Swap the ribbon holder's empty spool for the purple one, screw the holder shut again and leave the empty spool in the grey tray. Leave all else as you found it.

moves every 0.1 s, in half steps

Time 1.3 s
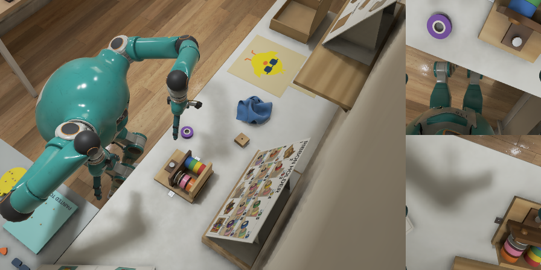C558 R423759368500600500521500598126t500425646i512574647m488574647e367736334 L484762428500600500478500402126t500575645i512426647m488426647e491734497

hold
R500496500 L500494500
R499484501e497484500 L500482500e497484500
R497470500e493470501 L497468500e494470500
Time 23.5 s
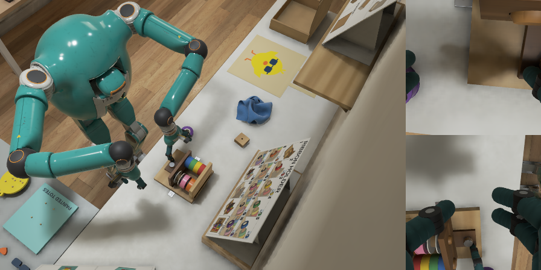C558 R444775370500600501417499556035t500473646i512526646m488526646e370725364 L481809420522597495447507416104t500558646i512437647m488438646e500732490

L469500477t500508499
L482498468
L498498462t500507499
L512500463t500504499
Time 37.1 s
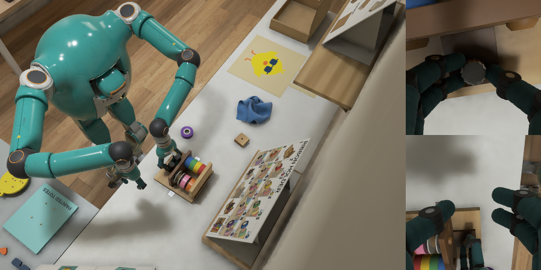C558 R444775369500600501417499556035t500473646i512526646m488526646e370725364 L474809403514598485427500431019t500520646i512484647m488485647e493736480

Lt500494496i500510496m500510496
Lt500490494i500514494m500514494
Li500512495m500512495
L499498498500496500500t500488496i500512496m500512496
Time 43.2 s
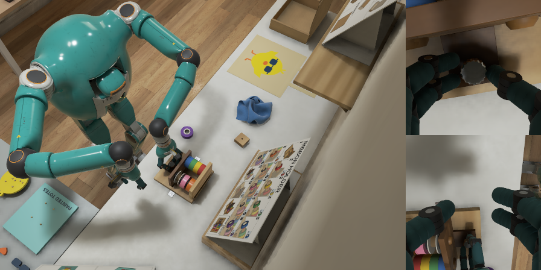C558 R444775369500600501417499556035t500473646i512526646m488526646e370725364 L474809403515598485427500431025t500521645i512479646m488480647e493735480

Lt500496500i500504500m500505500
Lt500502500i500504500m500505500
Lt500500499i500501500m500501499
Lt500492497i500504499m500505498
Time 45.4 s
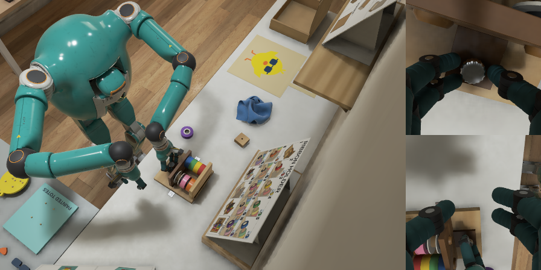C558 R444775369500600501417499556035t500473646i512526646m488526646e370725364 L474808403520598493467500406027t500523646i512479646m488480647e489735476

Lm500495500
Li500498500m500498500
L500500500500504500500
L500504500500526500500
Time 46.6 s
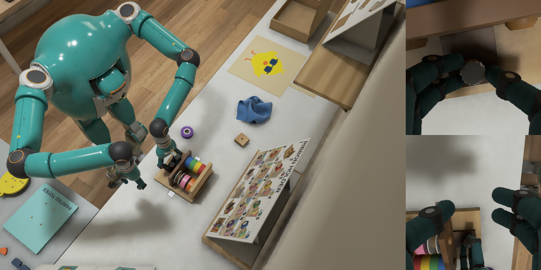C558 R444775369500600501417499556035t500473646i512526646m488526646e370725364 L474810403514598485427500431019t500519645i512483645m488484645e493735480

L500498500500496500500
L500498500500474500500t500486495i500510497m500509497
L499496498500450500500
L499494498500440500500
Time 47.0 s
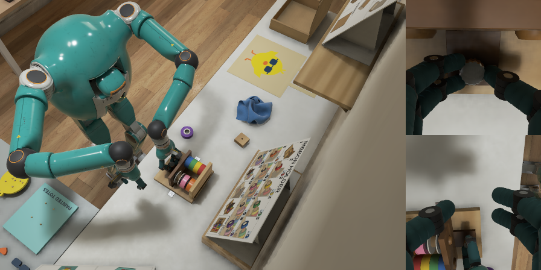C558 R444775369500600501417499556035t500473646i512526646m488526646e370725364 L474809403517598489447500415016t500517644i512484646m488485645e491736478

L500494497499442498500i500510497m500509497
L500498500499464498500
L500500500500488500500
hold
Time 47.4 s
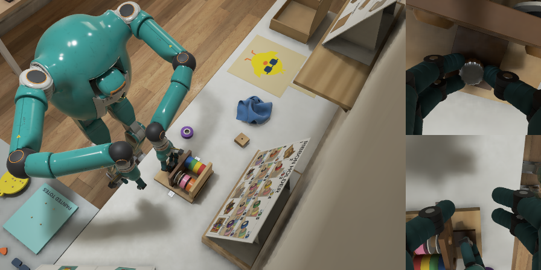C558 R444775369500600501417499556035t500473646i512526646m488526646e370725364 L474809403520598493467500406016t500517644i512484646m488485645e489736476

hold
L500486500
L500472503
L505456517
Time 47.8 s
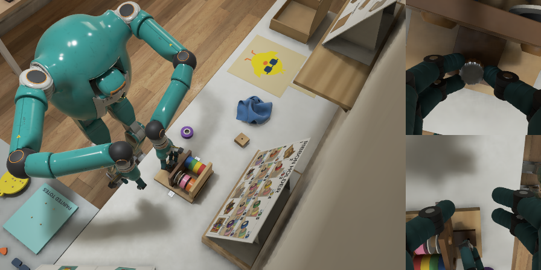C558 R444775369500600501417499556035t500473646i512526646m488526646e370725364 L474805404520598493466500406016t500517644i512484646m488485645e489734476

L512448535
L532450557
R503500503 L547462575
R516504512 L558472582
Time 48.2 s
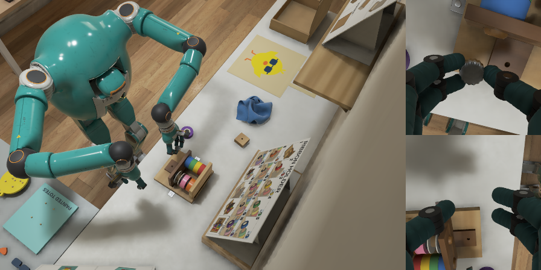C558 R444775370500600501417500556035t500473646i512526646m488526646e370725364 L482795417520598492466499406016t500517644i512484646m488485645e499727488

R535510525 L567480580e548474583
R556516539 L579486566
R572518552 L590490549i500511496
R580520558 L600496529503500500500
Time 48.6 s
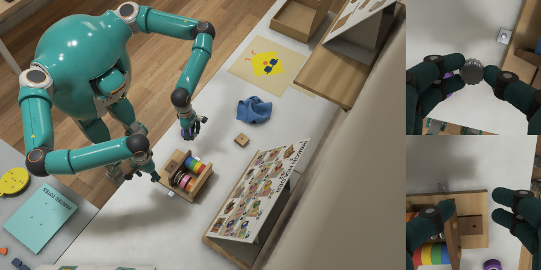C558 R457778379500600501417499556035t500473646i512526646m488526646e382728366 L500792430520598493466500406016t500517644i512484646m488485645e508723505

R581522559500498500500 L607502513
R580522558 L607504504
R580522558 L606502503
R577528558499500498500 L606502503
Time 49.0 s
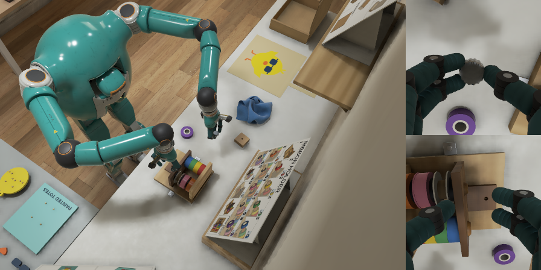C558 R475783392499600501416499555035t500473646i512526646m488526646e400731375 L524793431519598493466500406016t500517644i512484646m488485645e510725510

R570536556e568510550 L608502501
R548546540 L608504501
R523554523 L603502503
R505554509 L582504503
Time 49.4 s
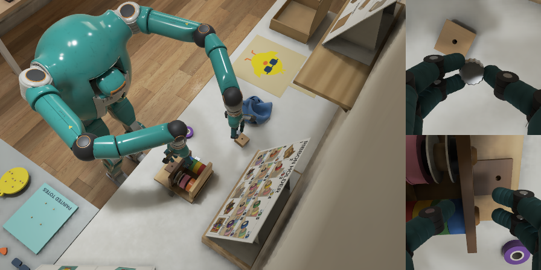C558 R484794400499600501416499555035t500473646i512526646m488526646e411735383 L547794432519598494466500406016t500517644i512484646m488485645e509728506

R501538502 L558500500
R499520498 L531498499
hold
hold
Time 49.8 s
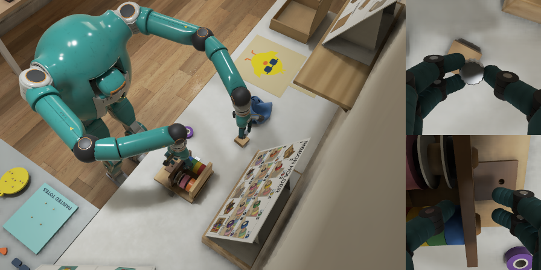C558 R484798400500600500416499555035t500473646i512526646m488526646e411738383 L552793432519598493466500406016t500517644i512484646m488485645e507730503

Rt500504500i500496500m500496500 L499500498
R500500500t500505500i500495500m500495500
Rt500505500
Rt500505500i500495500m500495500
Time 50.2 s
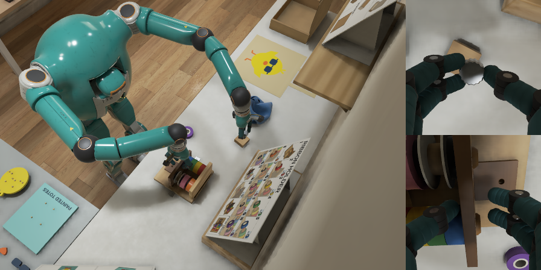C558 R484798400500600500417499555026t500478646i512521646m488521646e411738383 L552794432519598493466500406016t500517644i512484646m488485645e507730503

Rt500505500i500495500m500495500 Lt500488496i500512495m500510497
Rt500505500
Rt500505500i500495500m500495500
Rt500500499i500495500m500495500
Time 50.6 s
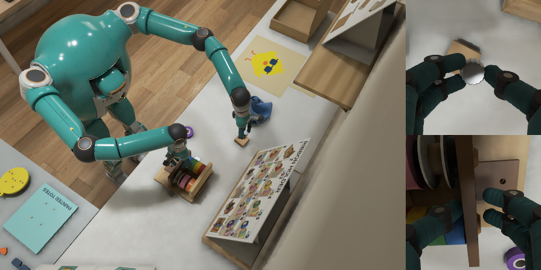C558 R484798400500600500417500555016t500483646i512516646m488516646e411738383 L552794432519598493466500406016t500518645i512485645m488486646e507729503

Rt500499500i500495500m500495500
Ri500495500m500495500
Ri500495500m500495500
Ri500495500m500495500
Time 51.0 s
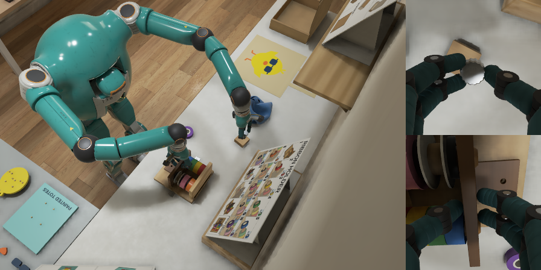C558 R484798400500600500416499555012t500481646i512510647m488510647e411738383 L552793432519598493466500406016t500518645i512485645m488486646e507729503

Ri500495500m500495500
Ri500495500m500495500
Rt500501500i500499500m500499500
Rt500508497i500497498m500496498
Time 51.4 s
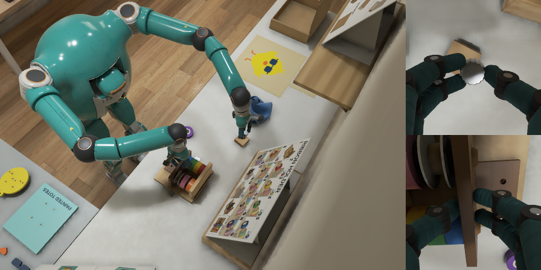C558 R484798400500600500416499555010t500481646i512508647m488508647e411738383 L552793432519598493466500406016t500518645i512485645m488486646e507729503

Rt500514494i500493496m500493496
Rt500518492i500489494m500489494
Rt500516494
R498500501t500519492i500486493m500486493
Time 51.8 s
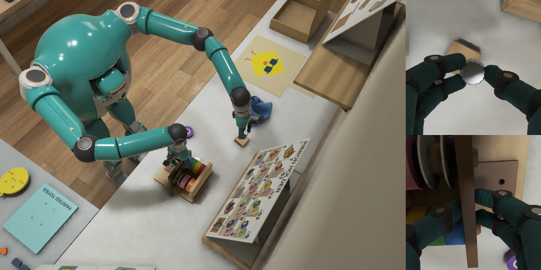C558 R484798400500600500417499555007t500484645i512508646m488508646e411738383 L552794432519598493466500406016t500518645i512485645m488486646e507730503

R488498508t500529484i500478488m500478488
R476498515t500533480i500474485m500474485
R467494521i500473485m500473485 L500500500
R463490519i500473484m500473484
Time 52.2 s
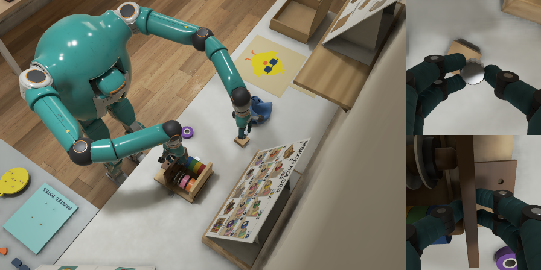C558 R478797403500600500416500555005t500485644i512507646m488507646e408738381 L552794432519598493466500406016t500518645i512485645m488486646e507730503

R457488493
R450488464
R443490438
R440492422e432486459
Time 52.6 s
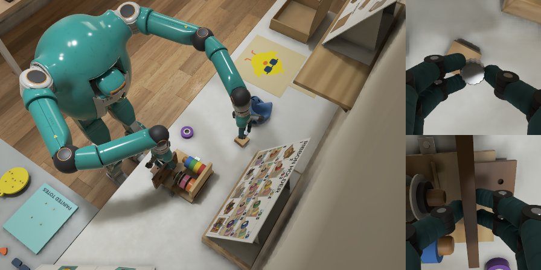C558 R467795394500600500417500555005t500485644i512507646m488507646e397737373 L552794432519598493466500406016t500518645i512485645m488486646e507730503

R442492415e430484463
R442494415e431488470
R440494417
R439498415
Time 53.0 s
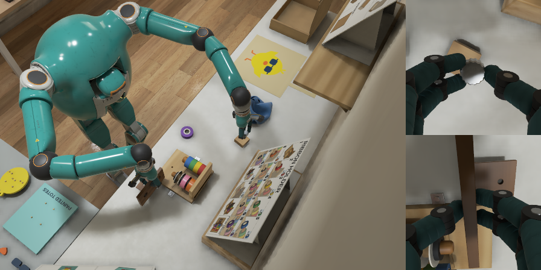C558 R454794375500600501416500555005t500485644i512507646m488507646e381734366 L552793432519598493466500406016t500518645i512485645m488486646e507729503

R439504418
R444508424
R460524448498500501500
R478538472
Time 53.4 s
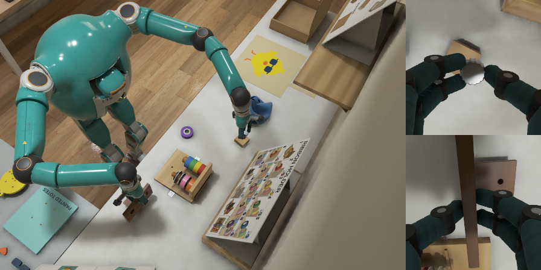C558 R443799361500600500416500555005t500485644i512507646m488507646e369736363 L552794432519598493466500406016t500518645i512485645m488486646e507730503

R492538488
R497528497
R501514502
hold
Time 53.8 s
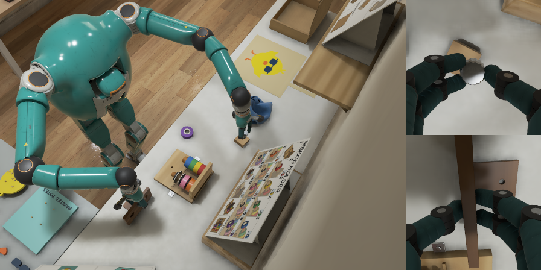C558 R443803361500600500416500555005t500485644i512507646m488507646e369737363 L552794432519598493466500406016t500518645i512485645m488486646e507730503

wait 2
Rt500517492i500485493m500485493
Rt500501500i500499500m500499500
Rt500499500i500501500m500501500
Rt500498500i500503500m500503500
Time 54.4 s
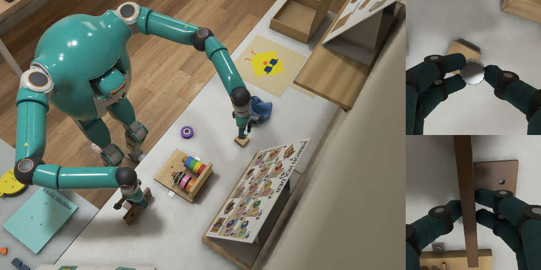C558 R443802361499600500416499555009t500482645i512509646m488509646e369738364 L552794432519598493466500406016t500518645i512485645m488486646e507730503

Rt500497499i500504499m500504499
Rt500492500i500513500m500513500
Rt500482500i500520500m500520500
Ri500520501m500520501
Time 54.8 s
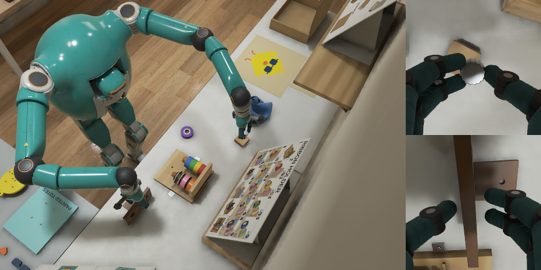C558 R443803361500600500416500555034t500471645i512522646m488522646e369738363 L552794432519598493466500406016t500518645i512485645m488486646e507730503

Rt500491500
Ri500507500m500507500
Rt500501501
Ri500502500
Rm500501500
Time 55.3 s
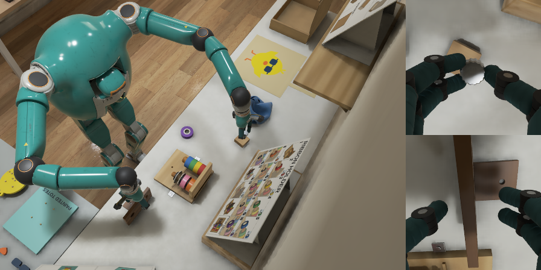C558 R443803361500600500416500555049t500466646i512532646m488532646e369738363 L552794432519598493466500406016t500518645i512485645m488486646e507730503

hold
R500490500
R500476500
R502460509496496498500t500492500i500508500m500508500
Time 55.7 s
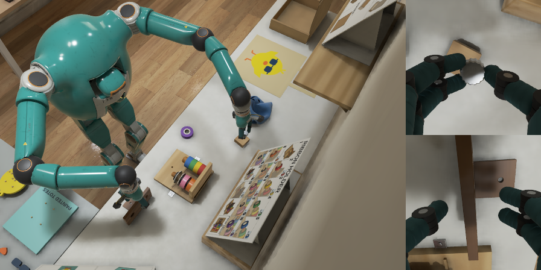C558 R443799361500600500416500555050t500466646i512533647m488533646e369736363 L552794432519598493466500406016t500518645i512485645m488486646e507730503

R504448526488490495500t500483500i500516500m500517500e490466498
R508448546478486490500t500476500i500524500m500524500 Li500510496m500509496
R510460560468482485500
R514470568464478483500t500489499
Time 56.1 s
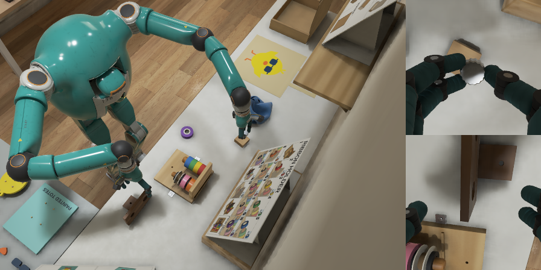C558 R445789371510598481411517543094t500443646i512555647m488555647e367730363 L552794432519598493466500406016t500518645i512485645m488486645e507730503

R515472569464476483500
R511476562470478487500
R508482549477484489500m500501500
R505488530483490493500
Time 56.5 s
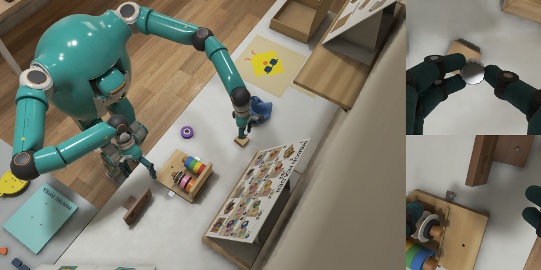C558 R448784383524590463409534524099t500441645i512557647m488558647e371729364 L552794432519598493466500406016t500518645i512485645m488486645e507730503

R503496513
hold
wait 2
Rt500499500i500501500m500501500
Rt500495501i500505501m500505501
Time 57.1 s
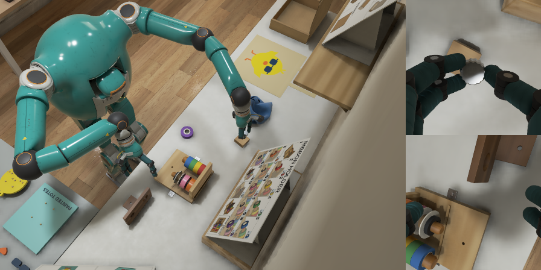C558 R448784384524589462409534523099t500441645i512558647m488558647e372729364 L552794432519598493466500406016t500518645i512485645m488486645e507730503

Rt500489501i500511501m500511501
Rt500489501i500514500m500514500
Rt500489499i500511499m500511499
Rt500493499
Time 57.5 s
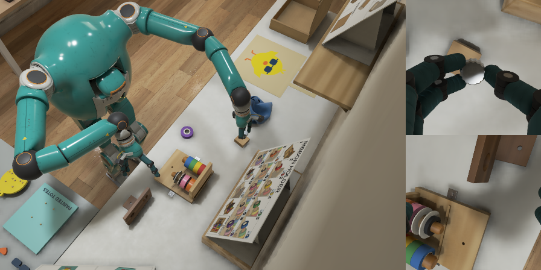C558 R448784384524589462409534523125t500429646i512572647m488572647e372729364 L552794432519598493466500406016t500518645i512485645m488486645e507730503

hold
hold
hold
R508508509488492495500t500510500i500491500m500491500
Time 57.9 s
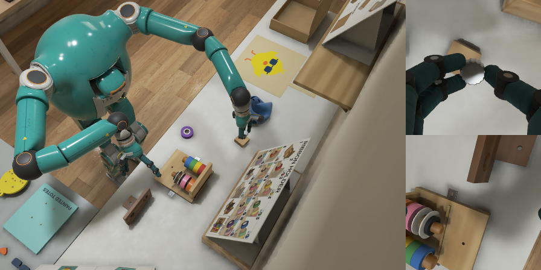C558 R448784384524589462409534523126t500425645i512573647m488574647e372729364 L552794432519598493466500406016t500518645i512485645m488486645e507730503

R514518519474484488500t500513500i500488500m500488500
R521524527466478485500t500512500i500488500m500488500
R524526530461474483500t500509500i500489500m500489500
R524528530460474482500t500506500i500489500m500489500
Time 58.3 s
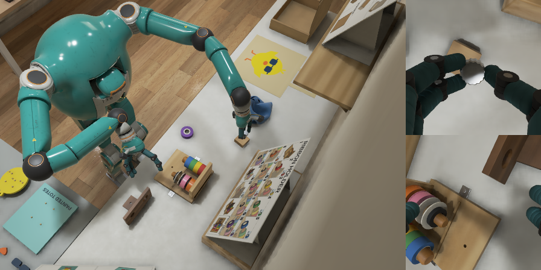C558 R453788388540575447411546499104t500439646i512560647m488560647e378734365 L552794432519598493466500406016t500518645i512485645m488486645e507730503

R524528530459474480500t500506500i500489500m500489500
R524528530459474480500t500506500i500489500m500489500
R525528529460474482500t500507500i500489497m500489497
R527530524460474482500t500507500i500488493m500488493
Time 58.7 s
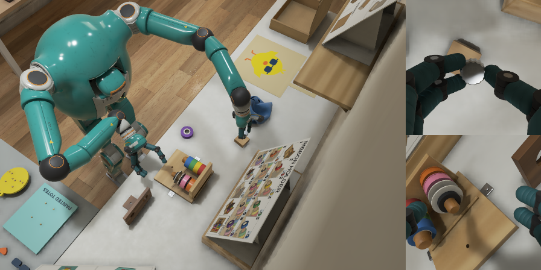C558 R458794394560550438422553467084t500446646i512547646m488547646e386744369 L552794432519598493466500406016t500518645i512485645m488486645e507730503

R529532517459474480500t500508499i500488487m500488487
R529536512459474480500t500508497i500488486m500488486
R531538508460474482500t500509494i500497493m500496493
R530536503463476485500t500509491i500497495m500496495
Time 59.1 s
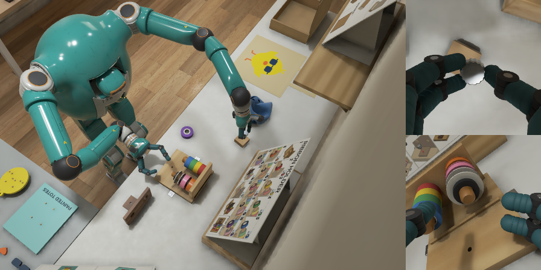C558 R465801397577521440439548438059t500456643i512532632m488532632e392752373 L552794432519598493466500406016t500518645i512485645m488486645e507730503

R526530499470480487500t500511488i500499498
R514518498482488492500t500511493i500498499m500498499
R504506499t500513499i500491497m500492497
Rt500498502i500499500m500500499
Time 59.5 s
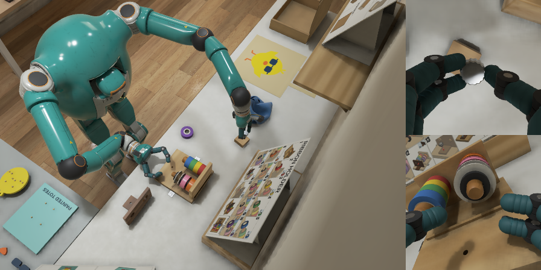C558 R469805397584507446448542425043t500469633i512530631m488529631e394756376 L552794432519598493466500406016t500518645i512485645m488486645e507730503

Rt500498496i500501500m500501500
R502500499t500499496i500501500m500501500
R512502489t500500495i500502500m500502501
R525502480502502499500e510492502
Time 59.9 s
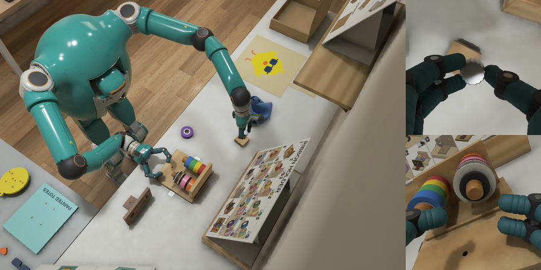C558 R470805397584507446448542425043t500469631i512529630m488529630e394755376 L552794432519598493466500406016t500518645i512485645m488486645e507730503

R534502473
R537504470500502500500
R533504474
R528502481
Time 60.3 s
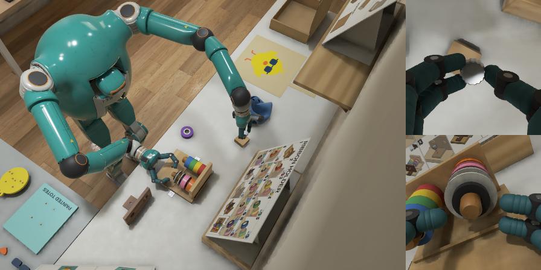C558 R477806390583507444447542426045t500468629i512530630m488530631e396754376 L552794432519598493466500406016t500518645i512485645m488486645e507730503

R525500483
R522498486
R512498492
R503500497
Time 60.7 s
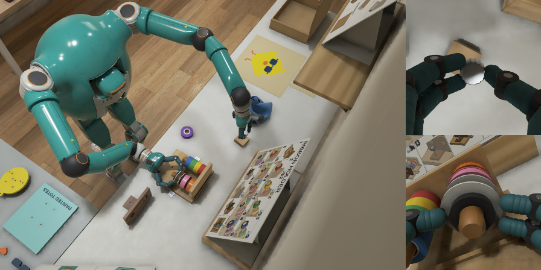C558 R482806388583507444447542426045t500468629i512530630m488530631e397753377 L552794432519598493466500406016t500518645i512485645m488486645e507730503

hold
Rt500510500i500492500m500492500
Rt500513500i500488500m500488500
Rt500507500i500495500m500495500
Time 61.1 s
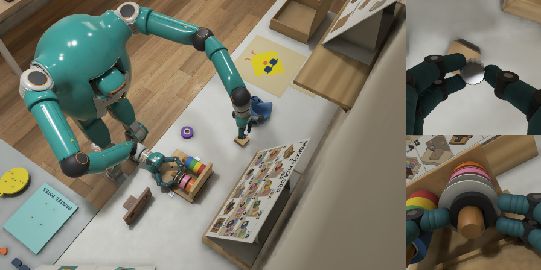C558 R482806387583507444447542426038t500472630i512528631m488527632e397753376 L552794432519598493466500406016t500518645i512485645m488486645e507730503

Rt500502498i500498498m500499498
Rt500505496i500496496m500496496
Rt500507495i500494496m500494496
Rt500507497
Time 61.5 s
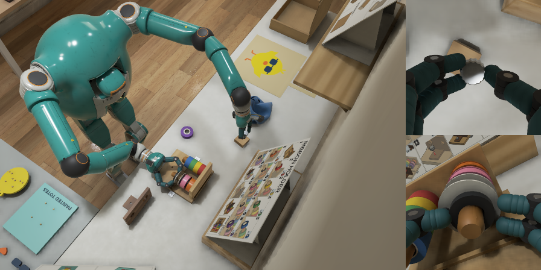C558 R482806387583507444447542427038t500473629i512528630m488528630e397753376 L552794432519598493466500406016t500518645i512485645m488486645e507730503

Rt500507498i500493498m500493498
Rt500507498
hold
hold
R487500509
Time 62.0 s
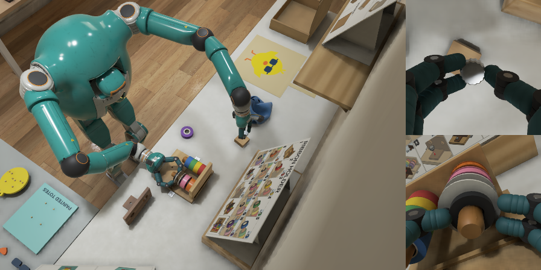C558 R482806388583507444447542427038t500473629i512528630m488527631e397753376 L552794432519598493466500406016t500518645i512485645m488486645e507730503

R475500517
R465502520t500507497i500495498
R460504521501500502500t500507497i500497499m500497499
R454504524507502508500t500507498i500497500
